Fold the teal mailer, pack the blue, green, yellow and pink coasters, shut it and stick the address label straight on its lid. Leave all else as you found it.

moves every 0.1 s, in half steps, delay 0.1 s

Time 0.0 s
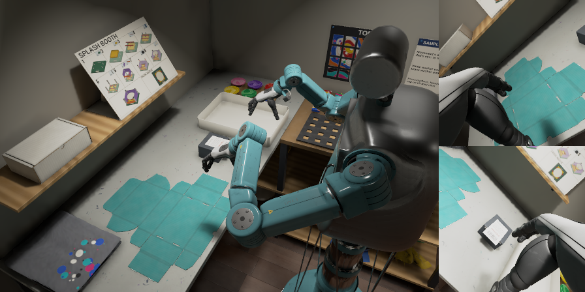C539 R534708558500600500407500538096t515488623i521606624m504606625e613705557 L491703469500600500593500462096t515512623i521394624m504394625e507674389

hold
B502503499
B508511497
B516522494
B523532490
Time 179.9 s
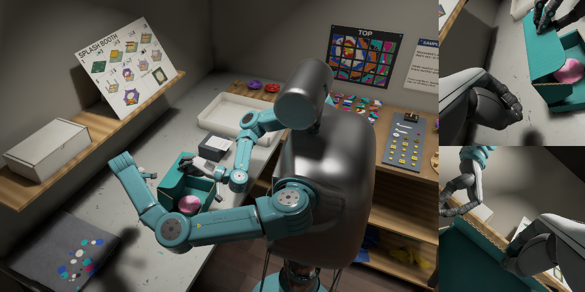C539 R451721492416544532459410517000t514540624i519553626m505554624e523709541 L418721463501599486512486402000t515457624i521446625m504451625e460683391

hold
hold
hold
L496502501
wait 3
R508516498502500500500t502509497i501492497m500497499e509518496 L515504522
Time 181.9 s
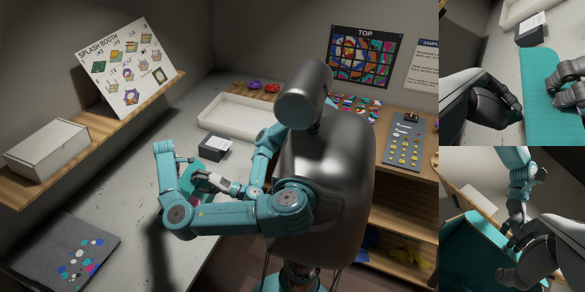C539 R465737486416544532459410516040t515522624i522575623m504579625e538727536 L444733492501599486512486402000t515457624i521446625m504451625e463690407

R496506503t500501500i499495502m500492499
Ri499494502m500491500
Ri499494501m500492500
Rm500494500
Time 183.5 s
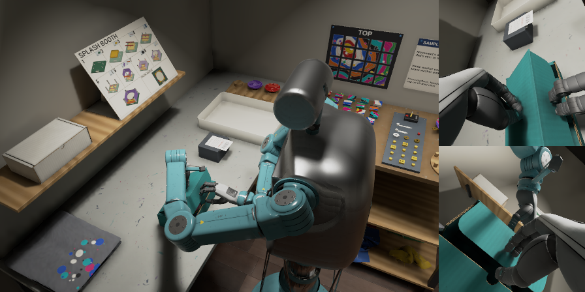C539 R472752483422554530449416520029t515524625i521567625m504569625e544732532 L453741489501599486512486402000t515457624i521446625m504451625e464696401

R505530497498500490500m500501501 L513522493
R506522499498500492500i500504501m500502501 L511520496
R512510498497500495500m500502500 L511520496
R520498500497500495500i500503500 L513520495
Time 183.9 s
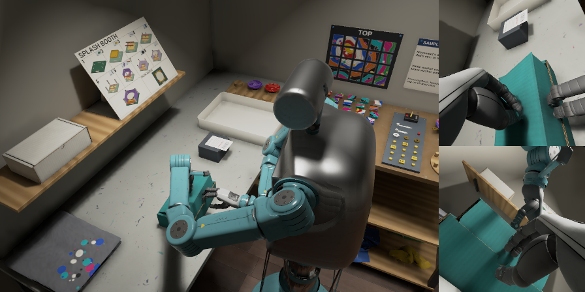C539 R474758482425560529444420521030t515524625i522568625m504569626e545733531 L456746488501599487512487402000t515457624i521446625m504451625e465699399

R539482521499498494500i500501500e531500533 L511520496
R555468550499496494500i500499500e554494565 L509520496
R567462582m500499500e563480591 L507522496
R570464604500500498500e566462603 L506524499
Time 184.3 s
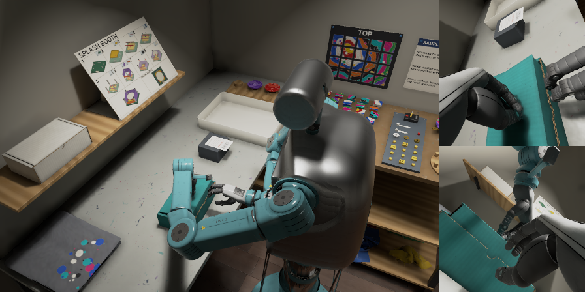C539 R482755486427563527441423522032t515524625i522571626m504571625e552733538 L458750487501599486512486402000t515457624i521446625m504451625e466701398

R564472618500504498500e568446605 L504522499
R552480626500508500500e568434596 L504520499
R520484631500510500500e556426587 L504518497
R491484636500510500500e548418576 L502516498
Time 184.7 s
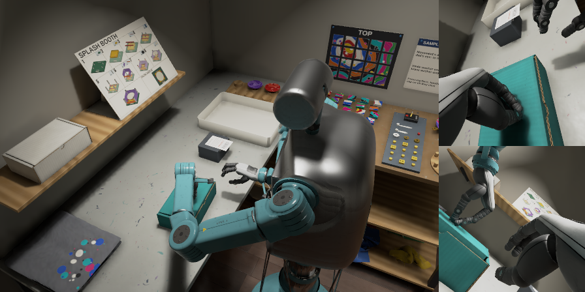C539 R496748513429564528440424524031t515524625i521570626m504570625e569718564 L460754487502599486512486402000t515457624i521447625m504451625e467703398

R497484658500510500500e564398575 L500514500
R524484679500510500500e587376570 L500510500
R565484671500510500500
R587490642502510502500
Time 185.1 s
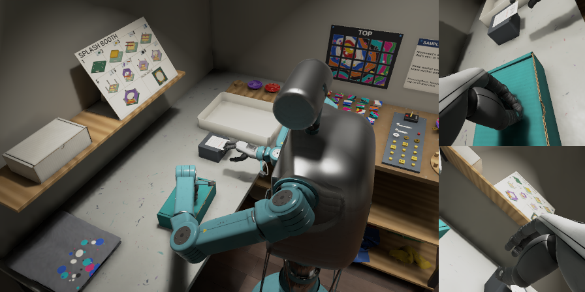C539 R497745543431565532442424528031t515524625i521570626m504570625e580701576 L460756487501599486512486402000t515457624i521447625m504451625e467704398

R571516578503508505500 L500504498
R533544524506504509500
R496556503506502511500
R477550509506502509500
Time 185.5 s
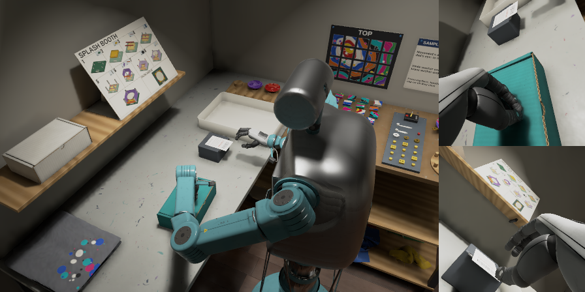C539 R510748561430562537446421529031t515524625i521570626m504570625e593690578 L460756487501599487512486402000t515457624i521447625m504451625e467704398

R481528508503502505500
R493510504
hold
hold
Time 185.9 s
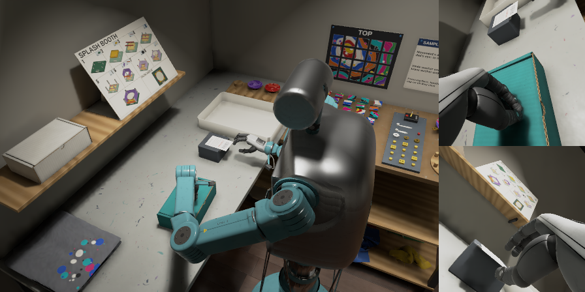C539 R507755563428557539450418527031t515524625i521570626m504570625e588697577 L460756487501599486512486402000t515457624i521447625m504451625e467704398

hold
R482508512t500506500i500494500m500495500
R464516524
R456514527i500494500m500495500e476506501 L500504500
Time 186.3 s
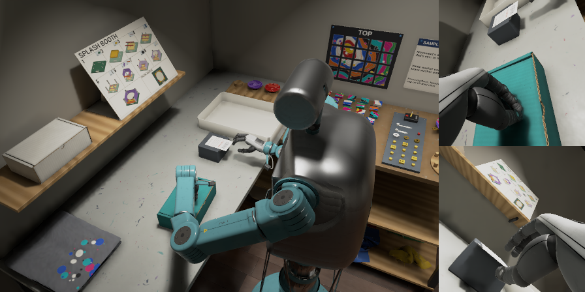C539 R505756564428557539450418527026t515526625i521567626m504567625e588697576 L460756487501599487512486402000t515457624i521447625m504451625e467704398

R460506524t500503499i500497499m500499500
R463500520t500509498i499493498m500497499
R467502517t500501500i500498500m500499500
R480500510t500504499i500496499m500498499
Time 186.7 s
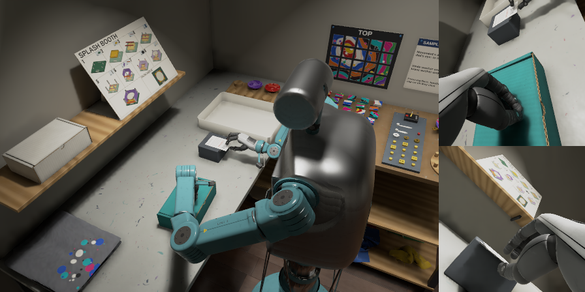C539 R497757569428557539450418527014t515533623i521560625m504563625e583699576 L460756487501599486512486402000t515457624i521447625m504451625e467704398

Rt500497501i500503501m500500501
R498500500
hold
R500500500
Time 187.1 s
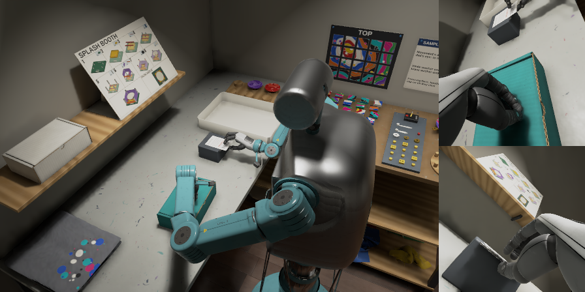C539 R495757570428557539450418527016t515532624i521562625m504563626e582699576 L460756487501599486512486402000t515457624i521447625m504451625e467704398

Rt500505500i500495500m500494500
hold
Rt500505500i500494500m500494499
Rt500504500i500494500m500494499
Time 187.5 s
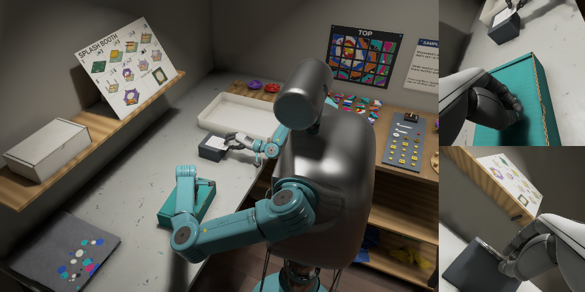C539 R495757570428557539450418527008t515535624i521558626m504558626e582699576 L460756487501599486512486402000t515457624i521447625m504451625e467704398

Rt500504500i500494500m500494500
Rt500504500i500494500m500495500
Rt500501500i500498499m500500499
Rt501508497i500494497m500498498
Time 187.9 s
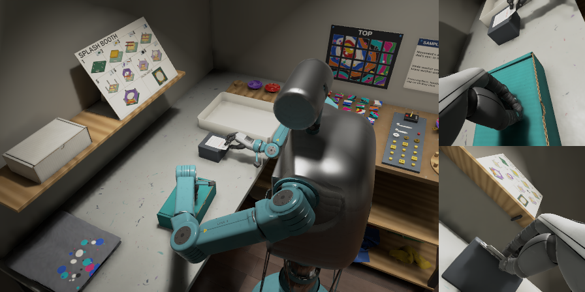C539 R495757570428557539450418527001t515538625i521553626m504553626e583699576 L460756487501599486512486402000t515457624i521447625m504451625e467704398

Rt501516494i499490495m500496497 Lt500498499
Rt502519492i499486494m500494497
R498492500 L500502498
R495474503m501493497 L500498498
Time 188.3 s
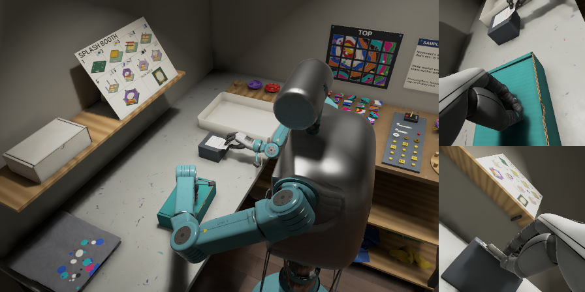C539 R495757570428557539450418527000t516541624i522553625m504553625e582699576 L460756487501599486512486402000t515458624i521447625m504451625e467704398

R491458504 L500494498
R489450504 L500490500
R487452505 L500482502t500497500i500501500
R489458506 L500472502
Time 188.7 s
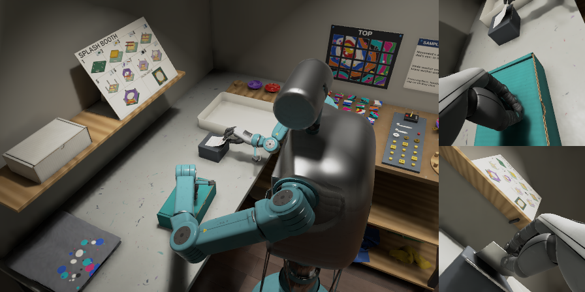C539 R493748571428557539449418527000t516542623i523551625m505553625e584695578 L460755487501599486512486402000t515458623i521447625m504451625e467704398

R493454505 L486472491
R498442502 L464480475t500497499i499502499
R496434493 L442484456
R490432482 L423482442
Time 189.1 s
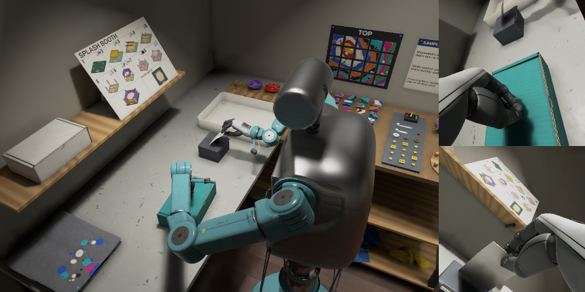C539 R492736572428558539449418527000t516542623i523551625m505553625e589687580 L453750482501599486512486402000t515457624i521446625m504451625e465700394

R474450462500496500500 L414482436500502500500
R451478438e453526499 L412482438
R438496416500494502500e425550493 L426484445
R438502402500494502500e415560484 L443488460
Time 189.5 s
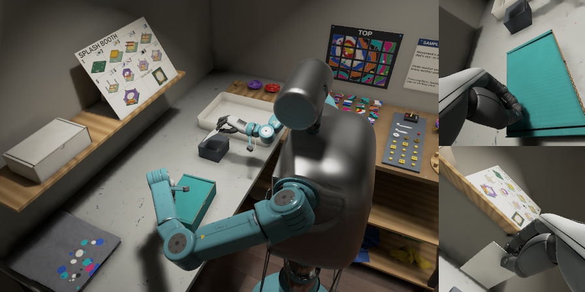C539 R485729562427557537449418526000t516542623i523551625m505553625e585688580 L438746471501599487511486402000t515457624i521446625m504451625e464697388

R448504394500494500500e415562474 L466494474
R459502388500494498500e418562465
R469502386500494500500e422560458 L497500496
R480502388500494500500e429558451
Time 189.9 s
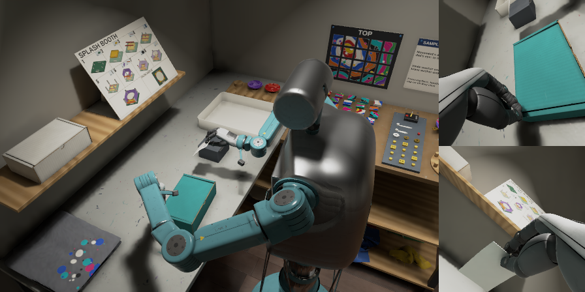C539 R474729539426558534448418524000t516542623i523551625m505553625e567701575 L432745466501599486511486402000t515457624i521446625m504451625e464695385

R482504391500494500500e434554446
R479504394500494500500e433550440
R469506398e431546432
R460512400500496500500e432542424
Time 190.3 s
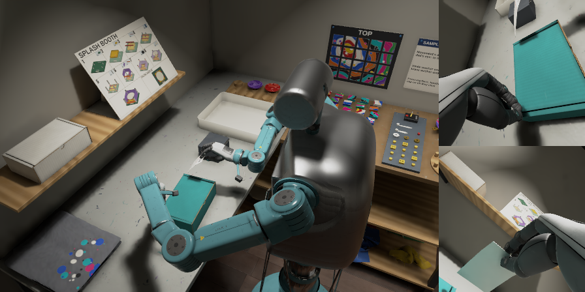C539 R469730517424557531447418522000t516542623i523551625m505553625e552713564 L432745466501599486511486402000t515457624i521446625m504451625e464695385

R456516401e436538417
R454522403e442532412
R458520414e451524418
R468516433e465516436 L500500500
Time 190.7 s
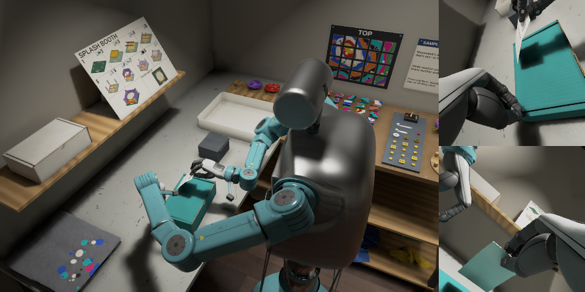C539 R459734494424557531447418521000t516542623i523551625m505553625e536722542 L432745466501599486511486402000t515457624i521446625m504451625e464695385

R481510457t502515494i497487494
R492504481
hold
R500500502
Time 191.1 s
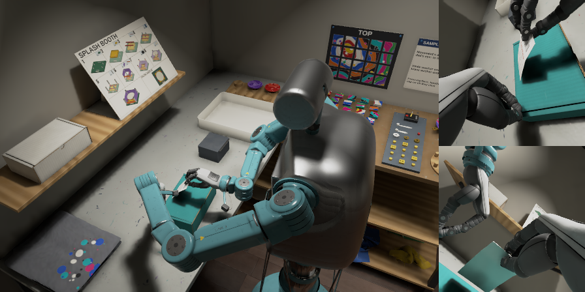C539 R456736489424557531447418521000t516542623i522551625m505552625e533723537 L432745466501599486511486402000t515457624i521446625m504451625e464695386

hold
R500502502 L500500502
R499512504 L501502506
R498524509 L504504511
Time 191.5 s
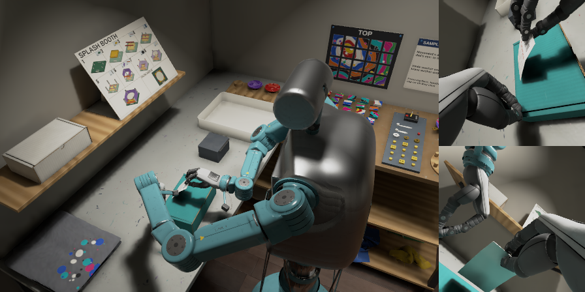C539 R456736489424557530447418521000t516542623i522551625m505552625e534723537 L432745466501599486511486402000t515457624i521446625m504451625e464695386

R501528506 L507506517
R506528501 L509506523
R515528495 L509506527e496496521
R523530491 L511506526
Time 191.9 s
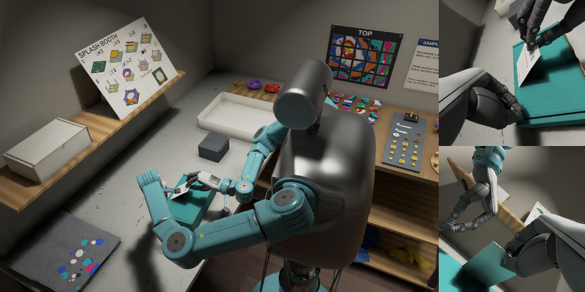C539 R457742490424557530447418521000t516542623i522551625m505552625e535725537 L433746470501599486511486402000t515457624i521446625m504451625e464696388

R525536491 L511506524
R521544492e512512489 L508506521
R517542493e508510490 L505504517
R511536494 L505504513
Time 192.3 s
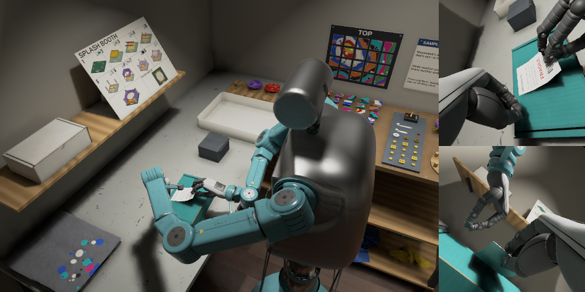C539 R461750488424557530447418521000t516542623i522551625m505552625e538728535 L435747475501599486511486402000t515457624i521446625m504451625e464696392

R507522496
L500500502
hold
hold
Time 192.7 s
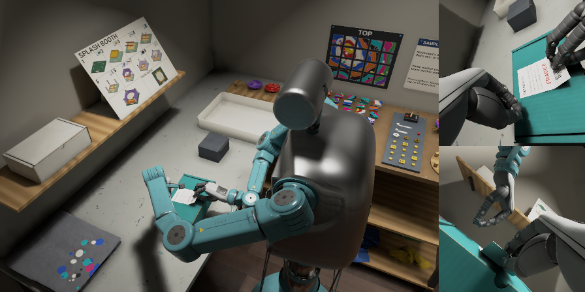C539 R463754487424557530447418521000t516542623i522551625m505552625e540729533 L435748476501599486511486402000t515457624i521446625m504451625e464696394

Rt503515494m500493496
hold
L502498500
hold
hold
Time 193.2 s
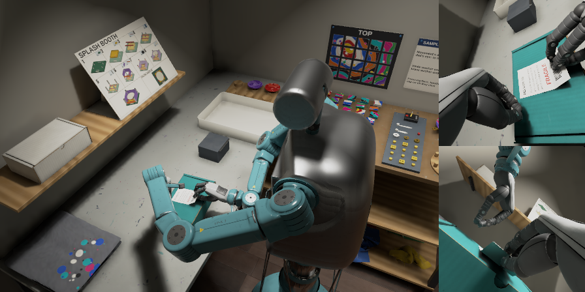C539 R463754487424557530447418521000t516542623i522551625m504552624e540729534 L436747476501599486511486402000t515457624i521446625m504451625e464696394

hold
R500500500500502500500 L510504520
L518508541
R500500500500504500500 L526512560
L525514566
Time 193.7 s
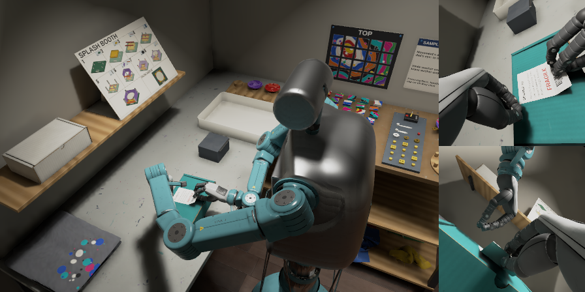C539 R463754487424557531447418522000t516542623i522551625m504552624e540729533 L438748480501599486511486402000t515457624i521446625m504451625e464697397

L525516562
L520516549
L512518528
L504518511
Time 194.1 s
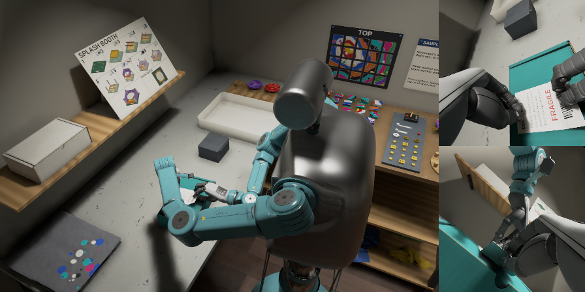C539 R463754487425557532447418522000t516542623i522551625m504552624e539730532 L443751493502599486511486402000t515457624i521446625m504451625e466698408

L500518502
L500518502500500500500
L500518500
L500518500
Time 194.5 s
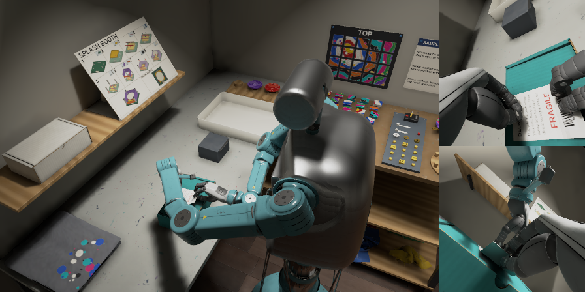C539 R463754487425557532447418522000t516542623i522551625m504552624e539730532 L443755494501599486511486402000t515457624i521446625m504451625e467700410

hold
hold
Lt501496499
hold
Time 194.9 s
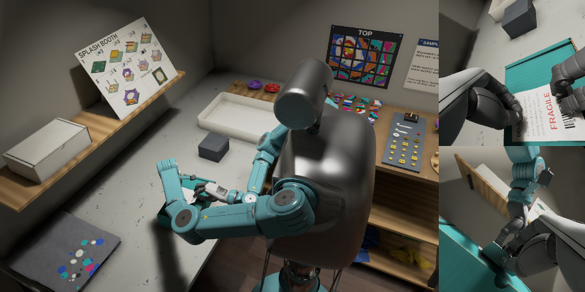C539 R463754487424557532447418522000t516542623i522551625m504552624e539730532 L443756495501599487511487401000t515458624i521448624m504452625e467700410

Lt500496499m500499500
Rt502508497i498493497m500497498 Li501499501
Rt501500500i500499500m500499500
Rt500499500i500501500m500501500
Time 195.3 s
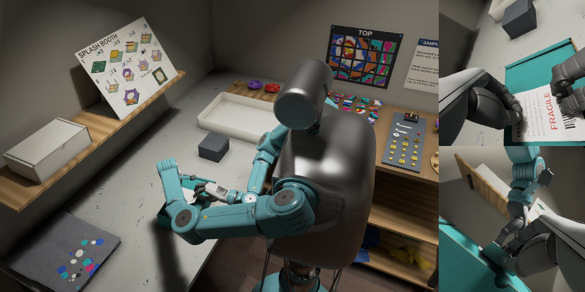C539 R463754487424557532447418522000t516541623i522551625m504552624e539730532 L443756495501599487511487401000t515458624i521449624m504452624e467700410

Rt500498500i501502500m500502500
Rt500498500i500502500m500503500 Lt500497498
Rt500497500i500503500m500503500
Rt500494500i500507500m500505500 Lt500497499
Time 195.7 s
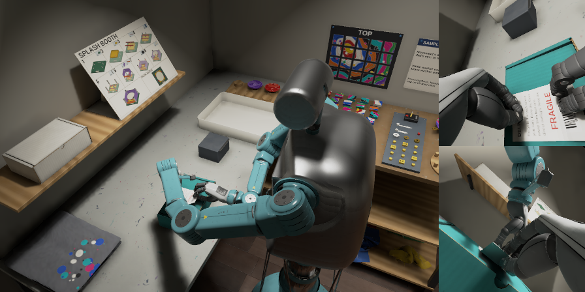C539 R463754487424557532447418522000t516539624i522553625m504554625e539730532 L443756495501599487511487401000t515458624i521449624m504451625e467700410

Rt499493500m500505500 Lt500497499
Rt499492501i499505500 Li500498501
Rt499494501i499502500m500502501
Rt499496501
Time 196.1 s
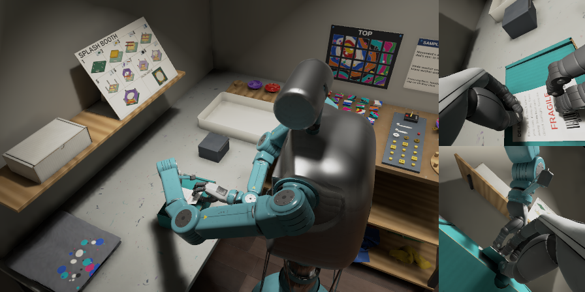C539 R463754487425557532447418522013t516532624i522560625m504560625e539730532 L443756495501599487511487401000t514459624i521449624m504451624e467700410

hold
Li501497501
Rt499500500 Lt500497499
R502500500
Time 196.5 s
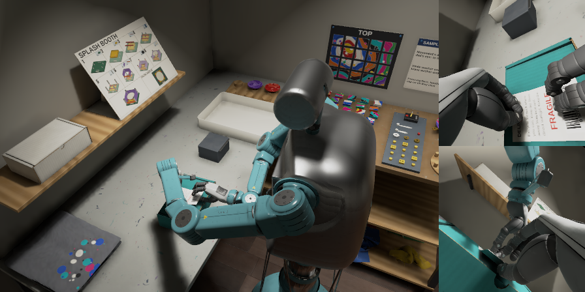C539 R463753487424557532447418522017t516529625i521561625m504561625e539730532 L443756495501599487511487401000t514459624i521449624m504451625e467700410

R505500497
R511498496t499501500
R515498493
R517496493t498501500
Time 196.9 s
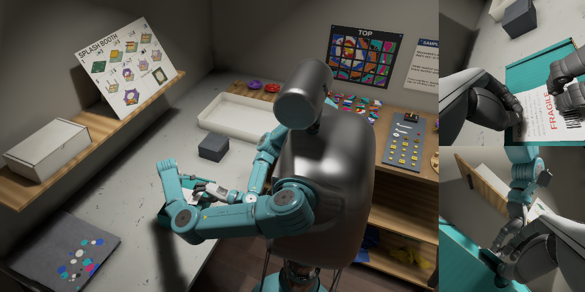C539 R463753487425557532447418522015t516530624i521561625m504561625e540730532 L443756495501599487511487401000t514459624i521450624m504452624e467700410

R518494490 Lt500497499
R528490486
R538482486t500501500e524514497
R547476503499498496500t501501500e536512517 L499512494
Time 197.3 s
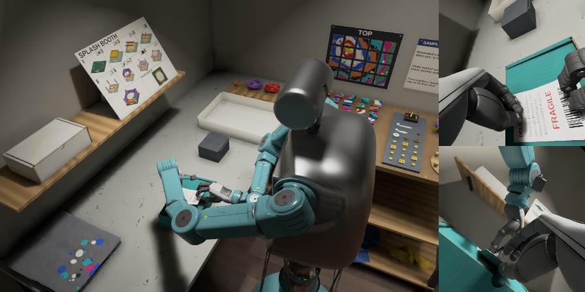C539 R468752485424557532447418522014t514532624i521561625m504561625e541731532 L443756495501599487511487401000t514459624i522450624m504452624e467700410

R556472536496494491500e542496557 L503512493
R556470568493490485500t501501500e547474593 L513512491t500498499
R553472591495488483500e553454614 L526512487
R543472602495488485500e558438617 L537512482
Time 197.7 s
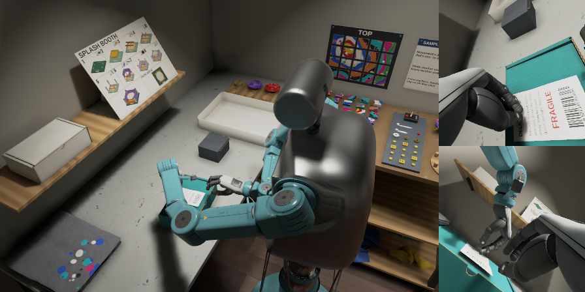C539 R479747491427563527441422522013t515533624i521561625m504561625e550730543 L444756494501599487511487401000t514459624i521449624m504451624e467700409

R533472604496490489500e563426610 L541512480
R522474591498494492500e558426586 L541512482
R516482570499496496500e549440560 L541512482
R511490543500498498500e531462535 L543512479
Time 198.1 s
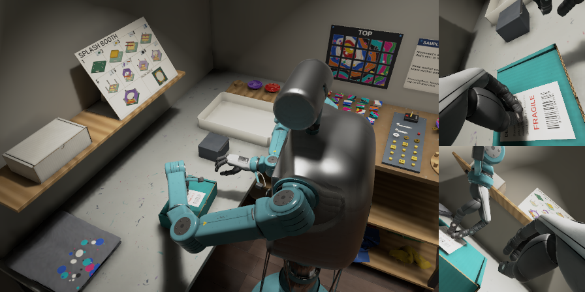C539 R487741511432570520433429519013t515533624i521561625m504561625e563716565 L451756492501599487511487401000t514459624i521449624m504451624e467702404

R504496520 L543512479
L539510482t500497499
L539508482e500502482
L532506485
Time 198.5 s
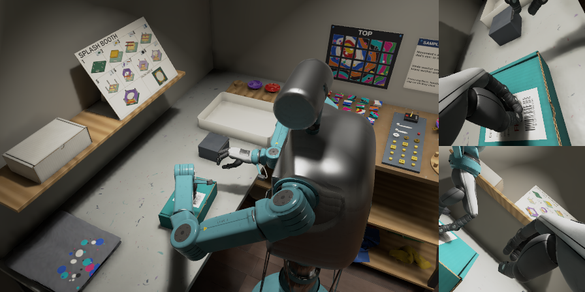C539 R488740517432571519432429519013t515533624i521561625m504561625e567710570 L460756488501599487511487401000t514459623i522449624m504451624e467704398

L516500491
L505490495
L500480498i500499500
L500480500
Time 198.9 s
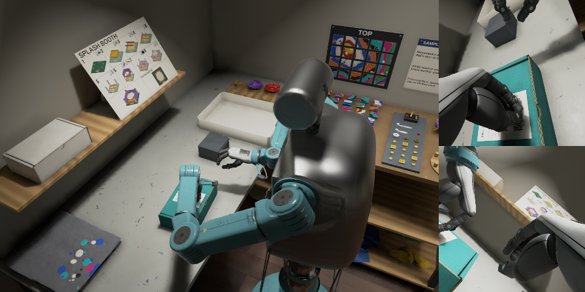C539 R488740517432571519432429519013t515533624i521561625m504561625e567710570 L463756486501599486511486402000t515458623i522446625m504451625e467703397

hold
L500498500i500501500
Lt499498500
hold
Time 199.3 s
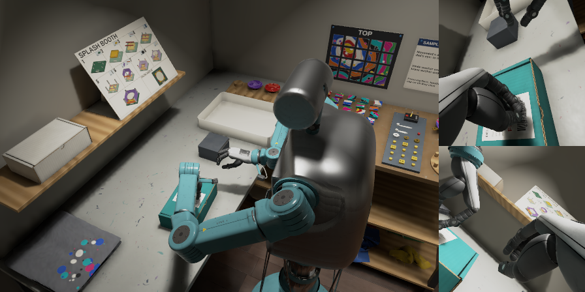C539 R488740517432571519432429519013t515533624i521561625m504561625e567710570 L463753486501599486511486402000t515458623i522446625m504451625e466702397

R500500502t500497500i500503500m500503500 L499496496
R500498510500496498500t500492500i500508500m500508500 L486480472502498500500t499505501i500495500m500493501
R502496522499494496500t500486500i500513500m500513500 L470462443504496501500t499518502i501486501m500485502
R503492534498490492500t500485500i500514500m500514500 L459450416506494501500t500521501i499478500m499475501
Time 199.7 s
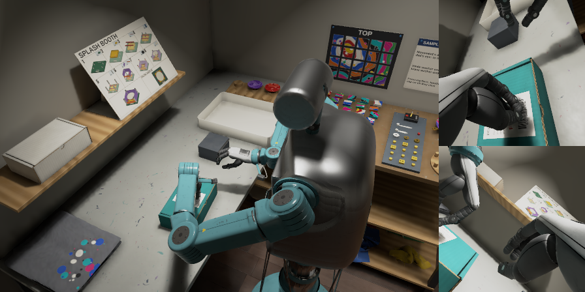C539 R488740518432571519431430518018t515530624i521564625m504564625e567709570 L462751484502599487512486402000t514458624i522446625m504449625e466702395

R503490544498488490500t500490500 L454448403506494501500t500522500i499480500m500482500
R505486554498484488500 L451452396506496501500m501486499
R505486558498482488500 L450458394506496501500i500495500
R505486554498484488500 L450462394506496501500t501503500i500499500
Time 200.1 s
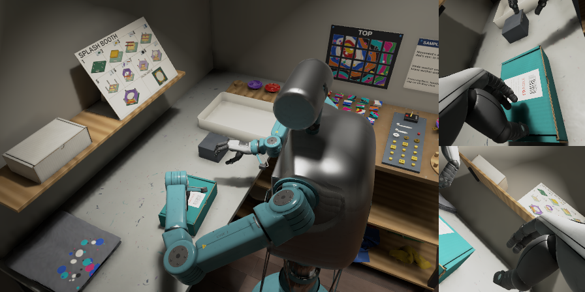C539 R489738526436576512425435513046t515517625i521577625m504577625e576697577 L453741465501600492515491402042t514482625i521423625m504426626e466696375

R503488546498488490500 L453464399504498501500
R503492536498490492500 L461472418504498499500t501500500
R501494526499494494500 L472480442
R501496514 L486490470500498500500
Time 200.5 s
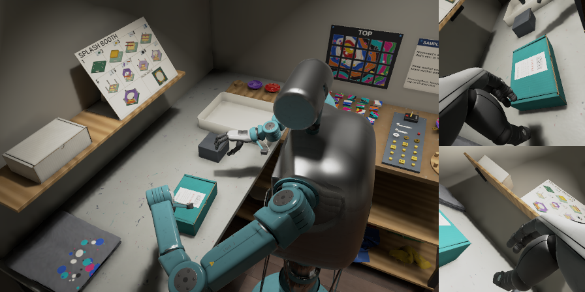C539 R490735536441580505420440506047t515516625i521577625m504578625e587685581 L443733445500600496518496402048t515485625i521422625m504422625e472690357

hold
L500502500500500500500
hold
hold
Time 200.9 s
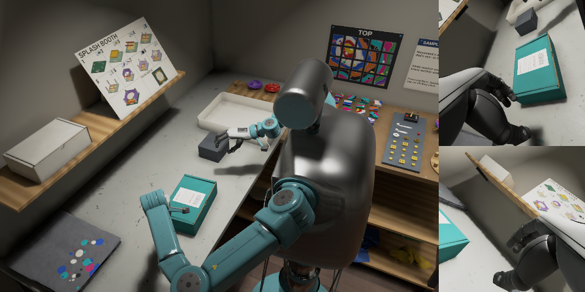C539 R491735538442581504419441506047t515516625i521577625m504578625e588683581 L441732441500600496518496402048t515484625i521422625m504422625e473689354

hold
R500502500500498500500
hold
hold
hold
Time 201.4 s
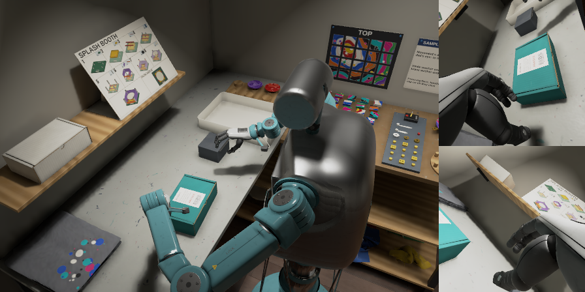C539 R491735538441581503419441505047t515516625i521577625m504578625e588683581 L441732441501600496518496402048t515484625i521422625m504422625e473689355

hold
hold
hold
hold
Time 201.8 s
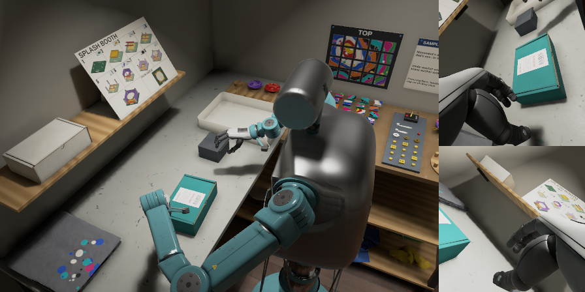C539 R491735538442581503419441505047t515516625i521577625m504578625e588683581 L441732441501600496518496402048t515484625i521422625m504422625e473689355

hold
hold
hold
hold
